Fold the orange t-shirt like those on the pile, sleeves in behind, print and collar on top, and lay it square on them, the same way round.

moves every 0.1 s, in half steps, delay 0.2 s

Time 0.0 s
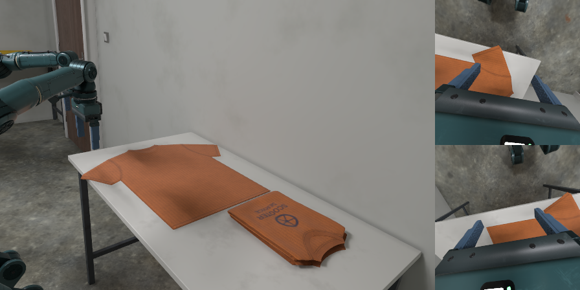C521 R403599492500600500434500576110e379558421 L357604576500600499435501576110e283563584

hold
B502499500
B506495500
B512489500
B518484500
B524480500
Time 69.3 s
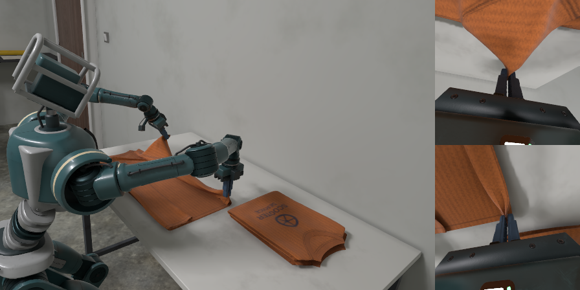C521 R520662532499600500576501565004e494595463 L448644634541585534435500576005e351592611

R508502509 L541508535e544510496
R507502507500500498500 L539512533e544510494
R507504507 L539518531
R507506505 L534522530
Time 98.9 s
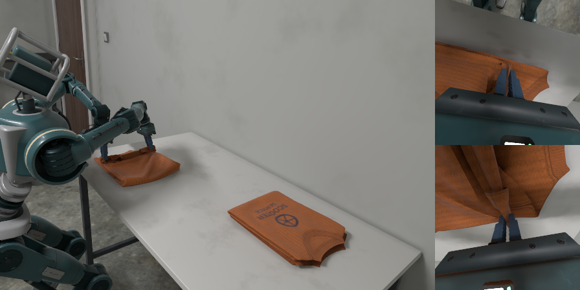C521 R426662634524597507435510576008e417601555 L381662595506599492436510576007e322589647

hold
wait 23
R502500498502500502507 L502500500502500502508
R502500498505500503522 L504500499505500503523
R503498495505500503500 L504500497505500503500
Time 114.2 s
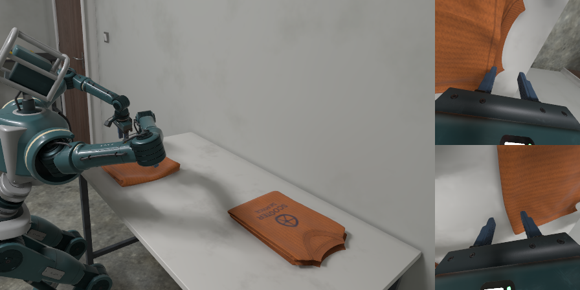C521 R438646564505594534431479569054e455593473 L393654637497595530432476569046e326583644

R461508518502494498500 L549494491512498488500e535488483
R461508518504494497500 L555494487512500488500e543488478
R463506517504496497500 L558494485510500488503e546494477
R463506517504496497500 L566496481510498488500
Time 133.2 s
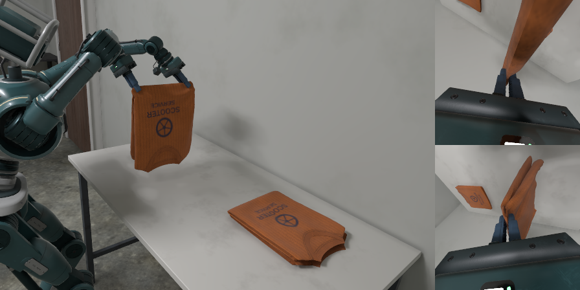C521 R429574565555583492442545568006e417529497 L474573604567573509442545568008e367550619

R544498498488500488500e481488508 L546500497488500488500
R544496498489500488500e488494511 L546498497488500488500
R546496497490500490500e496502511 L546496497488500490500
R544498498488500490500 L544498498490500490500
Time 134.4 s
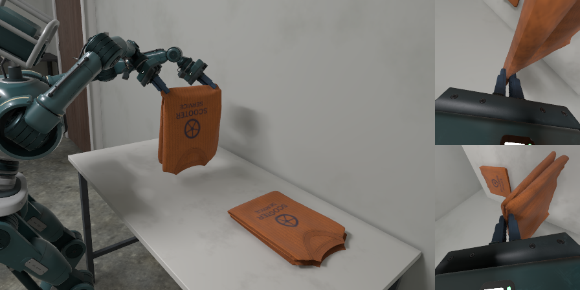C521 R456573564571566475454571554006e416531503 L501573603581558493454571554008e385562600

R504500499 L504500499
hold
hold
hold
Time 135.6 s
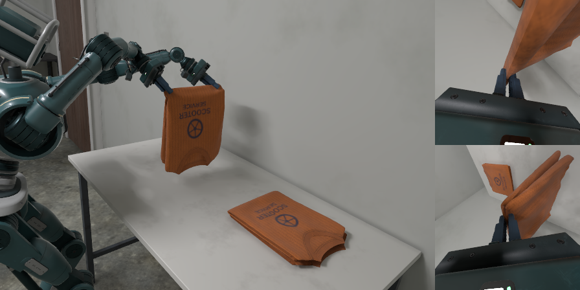C521 R458573564572565474455572553006e416532504 L503573603582557492455572553008e387563594

hold
hold
B501498500
B501496500
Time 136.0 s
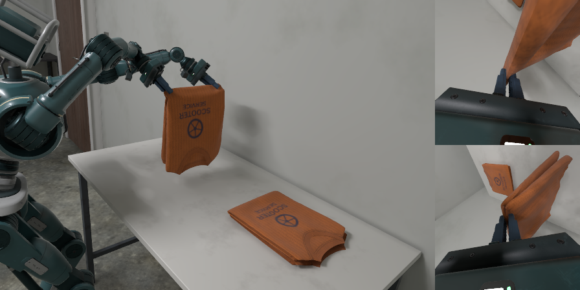C521 R458573564572565474455572553006e416532504 L503573603582557492455572553008e387563594

B502494500
B502492500
B503490500
B504488500
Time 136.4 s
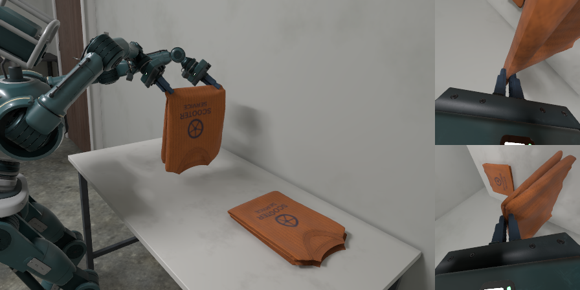C521 R460573562572565474455572553006e418532502 L505573601582557492455572553008e389563592

B505486500
B505483500
B505481500
B506480500
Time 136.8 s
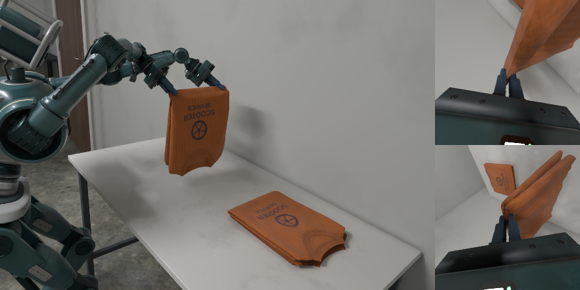C521 R464573558572565474455572553006e421532499 L509573598582557492455572553008e392563589

B507479501
B507477501
B507475500
B508473500
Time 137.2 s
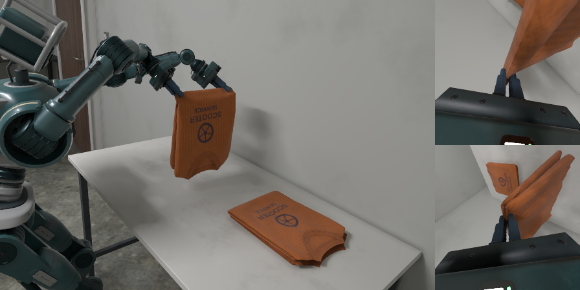C521 R471573551572565474455572553006e429532490 L516573590582557493454572553008e401563581

B509472500
B509470500
B509469500
B510468501
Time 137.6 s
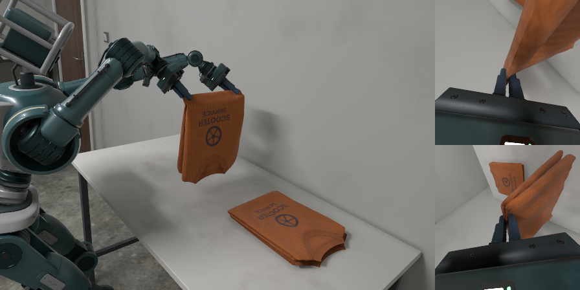C521 R479573543572565474455572553006e436532483 L524573582582557493455572553008e407563574

B511466501
B511465500
B511464500
B511464500
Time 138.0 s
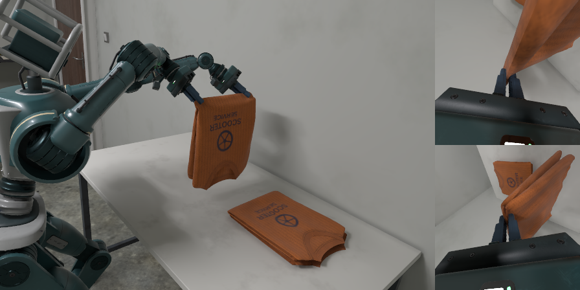C521 R490573532572564474455572553006e447532473 L535573571582557493454572553008e418563563

B511463500
B511462500
B512461501
B512461501
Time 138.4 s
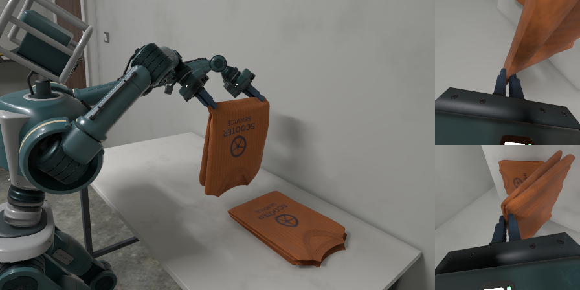C521 R502573520572565474455572553006e459532461 L547573559582557493454572553008e430563551

B512461500
B512461500
B512461500
B512461500
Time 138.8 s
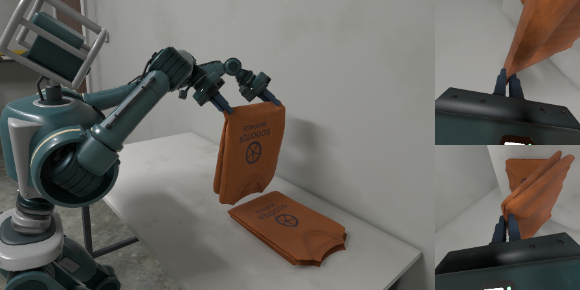C521 R515573507572564474455572553006e472532448 L560573547582557493454572553008e443563539

B512460501
B512460501
B512461500
B511462500
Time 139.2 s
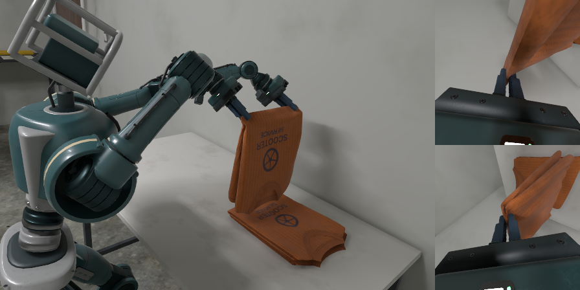C521 R530573493572565474454572553006e489532432 L575573532582557493454572553008e459563522

B511463501
B511463501
B511464500
B511464500
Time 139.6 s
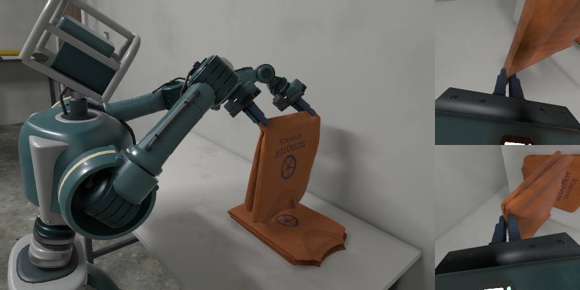C521 R541573482572565475454572553006e498532423 L586573522582557493454572552008e469563513

B511466500
B510467500
B510468500
B510469501
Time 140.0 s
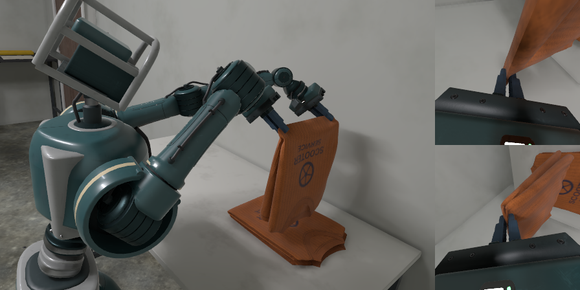C521 R554573469572565475454572553006e513532409 L599573509582557493454572552008e483563499

B509470501
B508472500
B508474500
B508475500
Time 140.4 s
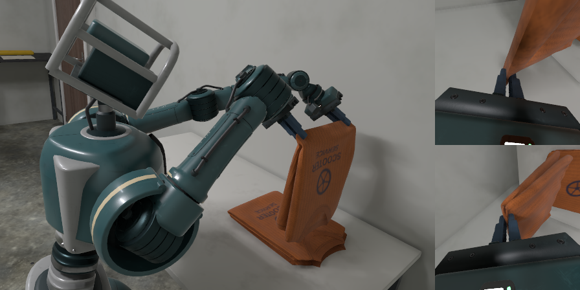C521 R563573461572565475454572553006e520532401 L608573500582557493454572552008e491563491

B507477500
B506479500
B506480500
B505482500
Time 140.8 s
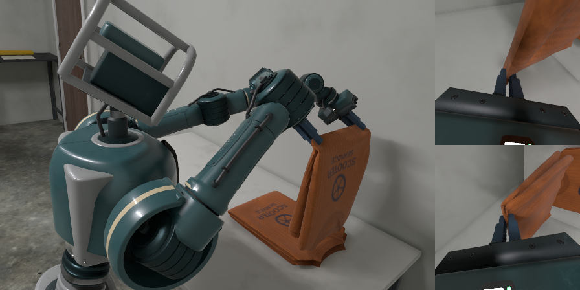C521 R572573452572565475454572553006e530532391 L617573491582557493454572552008e501563481

L502500500 B505484500
B504486500
B504489501
B503491501
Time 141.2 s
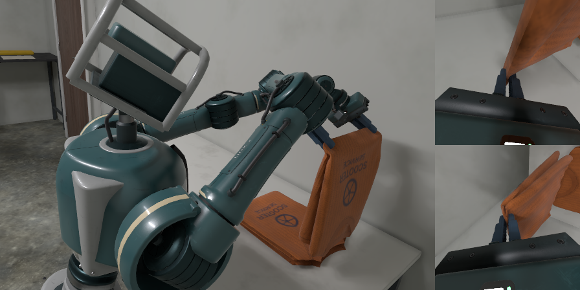C521 R577573447572565475454572553006e535532387 L622573487582557493454572552008e505563477

B502492500
B502494499
B501496500
hold
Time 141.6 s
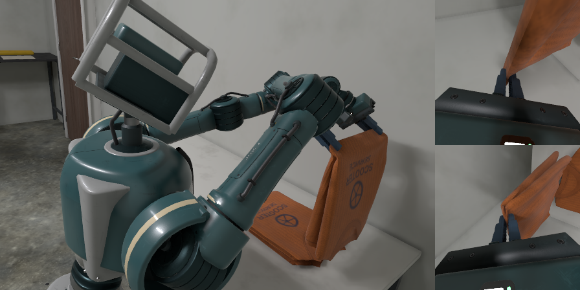C521 R580573444572565475454572553006e538532384 L624573484582557493454572552008e509563474

hold
hold
hold
L500500500
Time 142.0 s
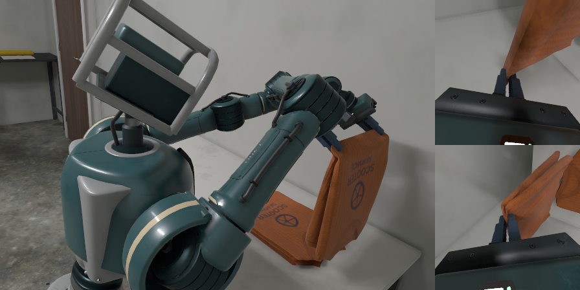C521 R580573444572565475454572553006e539532383 L625573483582557493454572552008e509563473

hold
hold
hold
hold
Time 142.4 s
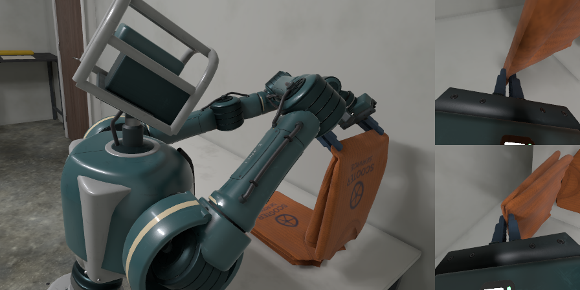C521 R580573444572565475454572553006e539532383 L625573484582557493454572552008e509563474

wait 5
R501510496 L503510495
R504522491498500498500 L506522491498500498500
R508528490495502497500 L508530488495500497500
R506530491 L508530488495502495500
R504532491495500497500 L506532491
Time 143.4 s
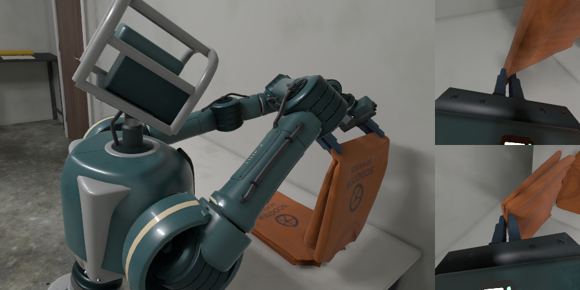C521 R581577443573564474455573552006e540533383 L626576482582557493454572552008e509565477

R506532491495500497500 L506534491495502497500
R505534493497500496500 L506536491
R503536493498502498500 L503536495497500496500
R503536495498500498500 L502536498497500496500
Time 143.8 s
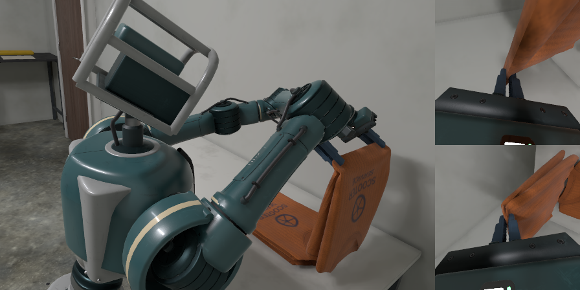C521 R582584441574561472457575550006e542535383 L627584480583554490457575550008e508570480

R502538498498500498500 L502536498
R500534498 L502534498
R498530500 L498530500
R492526510 L492528510500500500500
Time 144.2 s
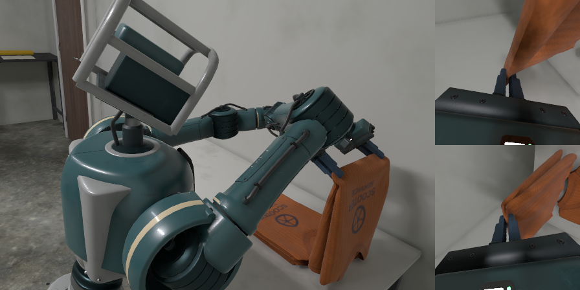C521 R583592440574560470458576549006e544538385 L628592479584553490458576549008e507574484

R483522520502500502500 L483522520502500502500
R479518527505500503500 L479518527e482494534
R475516527 L477518527502500502500e480494534
R477514527503500504500 L477514527503500504500e483500530
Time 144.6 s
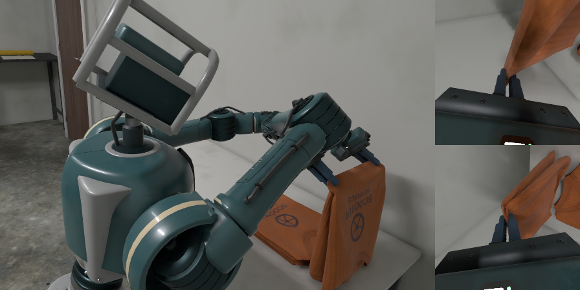C521 R581598443574561471457575550006e544540388 L625597482584554491457575550008e504575490

R479512527505500503500 L479512527503500504500
R478510525505500503500 L480510524503500504500
R478510525505498503500 L478510525505500503500
R480510524 L479508527505500503500
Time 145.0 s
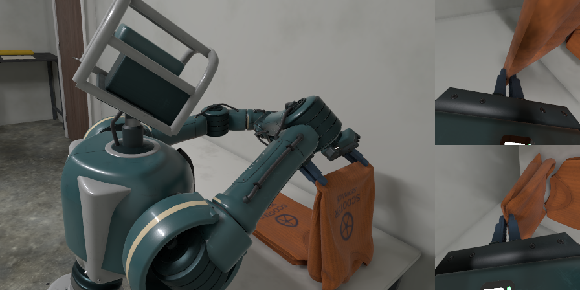C521 R575601449572564473456573553006e542543393 L620600488582556492455573552008e500576496

R480510524503500504500 L480508524503500504500
R480510524503500504500 L482510522503500504500
R482508522505500503500 L482512522
R483508520 L484510521502500502500
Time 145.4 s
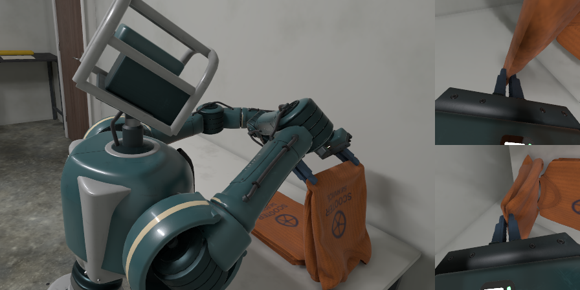C521 R571603453571566475454570554006e540545396 L616602493581558494454570554008e497576499

R483508518502500502500 L485508519502500502500
R485508517502500502500 L487506515502502502500
R489506514502500502500 L489506514502500502500
R493504507 L494504509
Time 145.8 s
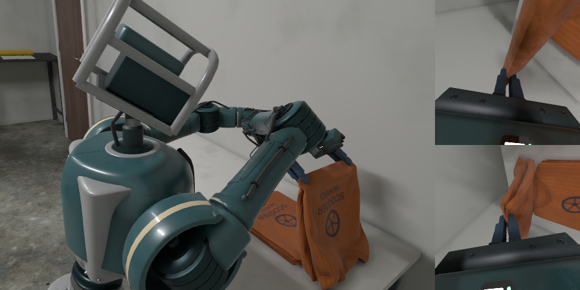C521 R567605458569568477452568556006e538547400 L612605498580560495452568556008e493576504

hold
hold
hold
hold
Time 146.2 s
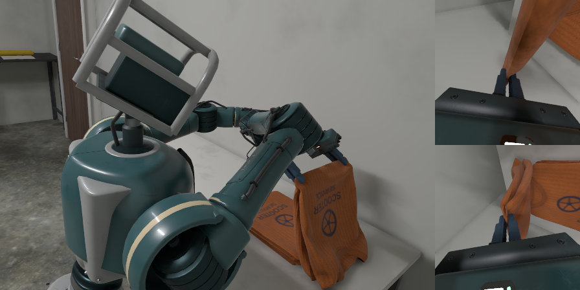C521 R566606460569569477452567556006e538548401 L611605499579561496452567556008e492576504

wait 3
R495504505502500502500 L495502505502500502500
R490508512505500503500 L490508510505500503500
R487512517505500505500 L487512517507500505500
R485514519507500507500 L485514519507500507500
R483518520509500506500 L485516519507500507500
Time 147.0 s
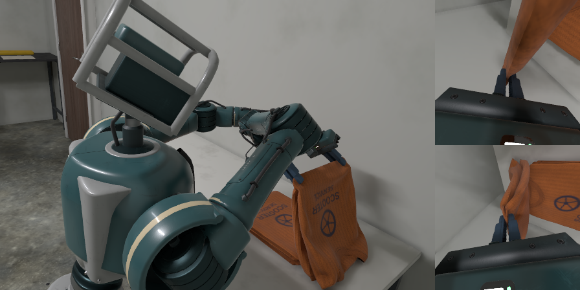C521 R564607462567571479450564558006e537549402 L609607501578563498450564558008e491576505

R481520520509500506500 L483518520509500506500
R481520520510500508500 L482522522510500508500e493490505
R482522522510500510500 L482522522510500510500e494490503
R483522520510500510500 L483520520510500510500
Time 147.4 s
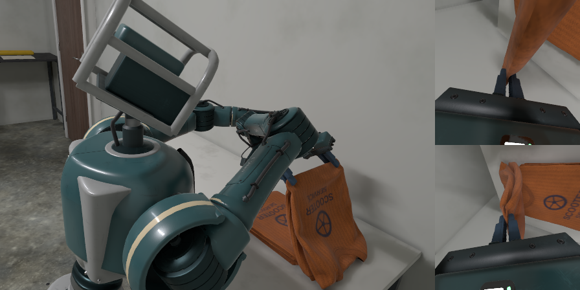C521 R560612466563576484447557563006e537551403 L605611506574567502447557562008e490576507

R485520517510500508500 L485522519510500508500
R487518515509500506500 L487520517509500506500
R488516512507500505500 L488516512509500506500
R493508507505498503500
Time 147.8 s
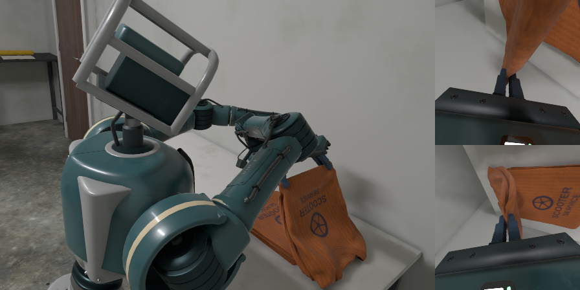C521 R557616470558581489444549566006e538554404 L602616510570571507443549566008e489576508

L498502502
hold
hold
hold
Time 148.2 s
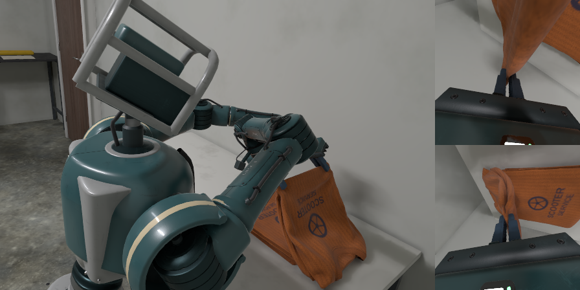C521 R556617471557582492442547567006e538554404 L601617510569572508443547567008e488575508

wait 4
R502500498 L504498497 B500502500
R505500495 L505498495 B499503500
R507500493 L505500493 B499505500
R508500490 L508500488 B499506500
R508500488e504490491 L510500488 B499507500
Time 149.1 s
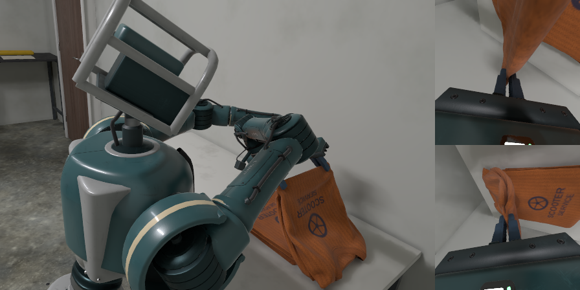C521 R556617471557582491442547567006e539554404 L601617511569572508443547567008e488575508

R511500486 L511500486 B498509500
R513498483 L513500483 B498510500
R513500481 L515500483 B498511500
R516500479 L517500480 B497512500
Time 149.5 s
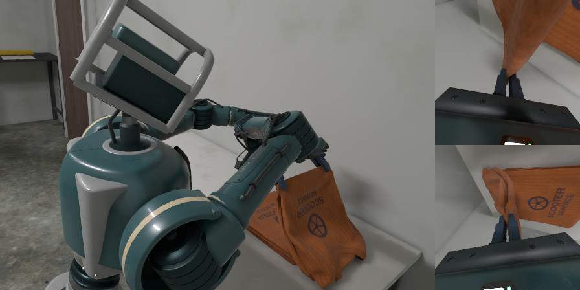C521 R556617471557582492442547567006e538552405 L601617510569572508443547567008e489576509

R518500478 L516500479 B497513500
R516498479 L516498477 B497514500
R520500476 L520500476 B497515501
R520500476 L520500476 B497516501
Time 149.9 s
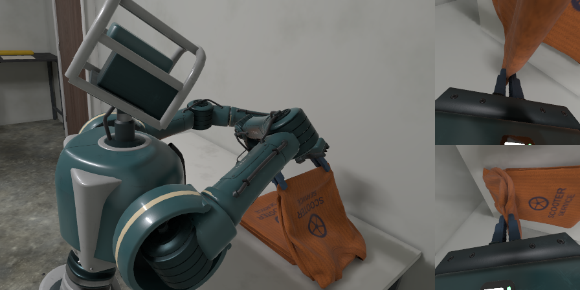C521 R556617471557582492442547567006e537551405 L601617510569572508443547567008e489576509

R520500476500502500500 L520500476 B497516500
R519500474 L520500476 B497515500
R521500473 L521500473 B497515500
R521500473 L521498473 B497516500
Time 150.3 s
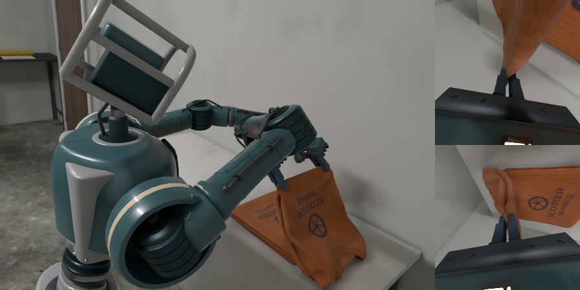C521 R556617471557582491443547567006e536549405 L601617510568572508443547567008e488577509

R520500476 L522498475 B497516500
R518498478 L520500476 B497515500
R518498476 L518500476 B497514500
R520500476 L518500476502500500500 B497514500
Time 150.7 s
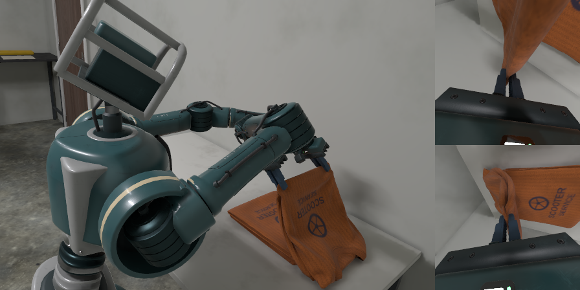C521 R556617471557582491443547567006e535548405 L601617510568572508442547567008e489578508

R516500479 L517498480 B498513500
R515500481 L517498480 B498512500
R515500481 L515500481 B498511500
R513500483 L511500484 B498510500
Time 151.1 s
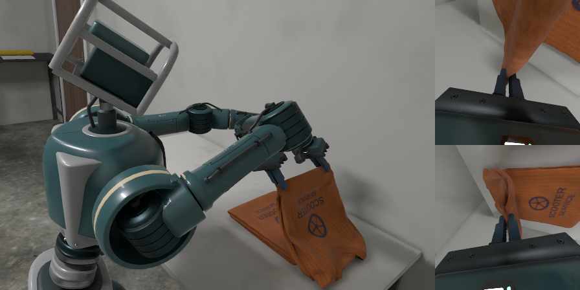C521 R556617471557582491443547567006e534548405 L601617510569572508443547567008e489579506

R510498488 L510498488 B498509500
R508500488 L510500490 B498507500
R506500491 L508500490 B499505500
R507500493 L507500493 B499504500
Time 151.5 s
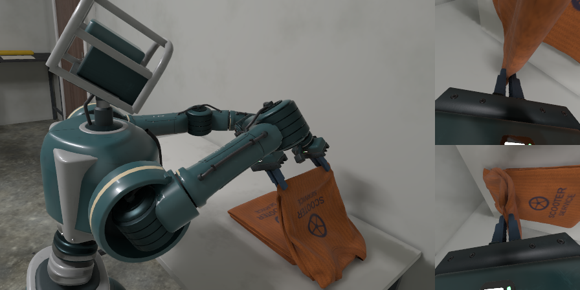C521 R556617471557582491443547567006e532547405 L601617510569572508443547567008e489580503

L503500495 B500503500
R500500498
hold
hold
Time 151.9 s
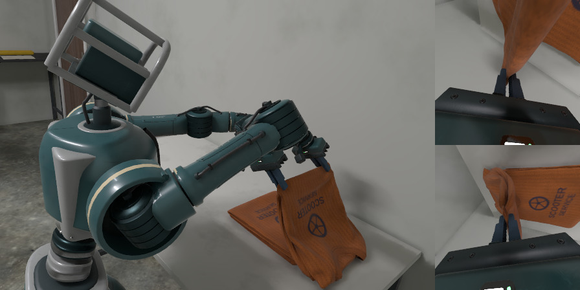C521 R556617471557582491443547567006e532547405 L601617510569572508443547567008e489580502

hold
hold
hold
hold
R492504510 L492504510
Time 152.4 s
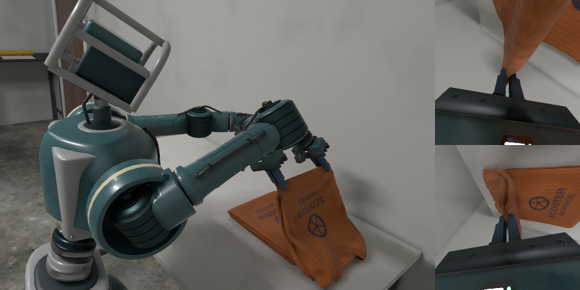C521 R556617471557582491443547567006e532547405 L601617510569572508443547567008e489580502

R483510520 L483510520
R479514527 L477516529
R475516529502500502500 L475518529500500502500
R474518532 L475520529
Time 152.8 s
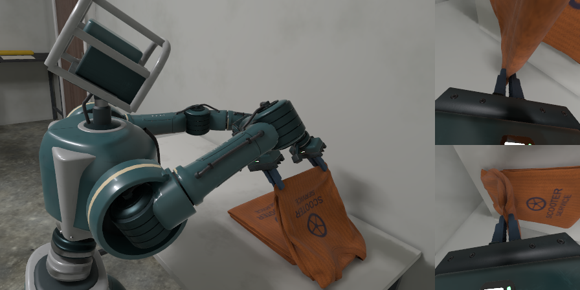C521 R554619473557582491443547567006e532548408 L599618513569572508443547567008e487580507

R474520534 L474522532502500502500
R474522534 L472524534
R474524532502500502500 L474522532502500502500
R475526529 L475524529
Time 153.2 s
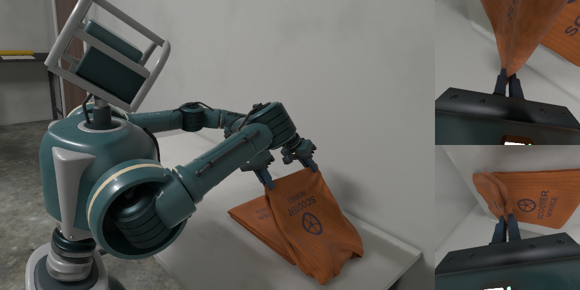C521 R548624481556582492443546568006e528552417 L592623521568573509442546567008e480581520

R477524527502498502500 L477526527500500502500
R478524525 L480524524500500502500e482504522
R482522522 L482522522502500502500e489498516
R485520517 L485518519
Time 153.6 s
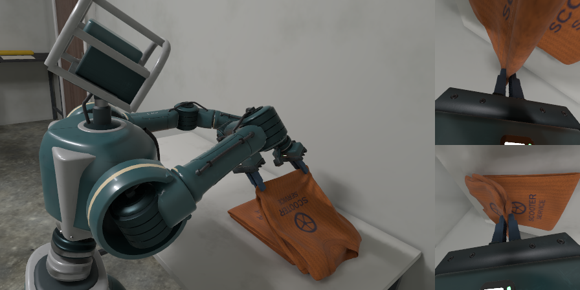C521 R542629487555583493442545568006e526556423 L587629527568573510442545568008e475583526

R488514512502500502500 L489516514500500502500
R493506507 L493508507
hold
L500500500
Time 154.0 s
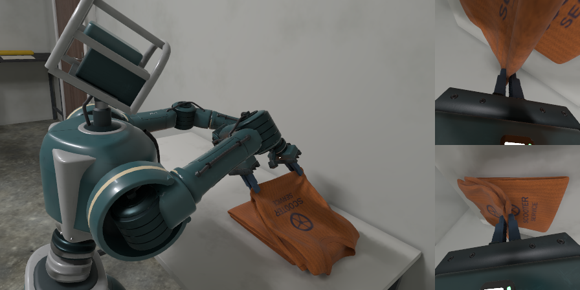C521 R540632490555583494442544568006e525559426 L585632530567574510441544568008e474584528

hold
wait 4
R498508509498500500500 L495508507
R493518518498500498500 L493518516500500498500
R488524523497500496500 L490524522497500496500
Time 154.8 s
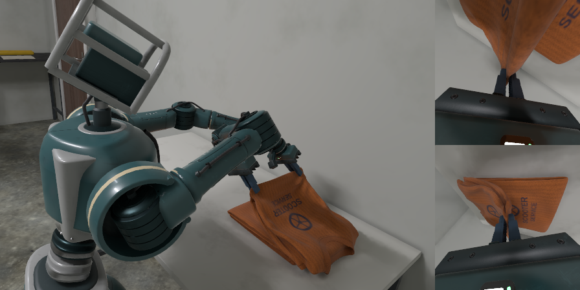C521 R540633490555583494442544568006e524560427 L585632530567574510441544568008e473584529

R486526523497500496500 L488526525
R484530523497500496500e485538529 L486528523498500498500
R484532523497500496500e489548527 L484532523495500497500
R484532523495498497500e488550525 L482532524495500497500
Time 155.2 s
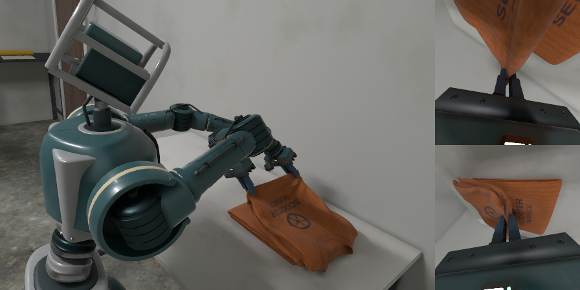C521 R537638495557582491443547567006e520566433 L582638534568572509442546567008e470588532

R484530521495498497500e486546523 L482532522495500497500
R483528518497500496500e487546519 L485530517495500497500
R485526515497500496500e487544517 L487528515497500496500
R489522514e487534515 L490522512498500498500
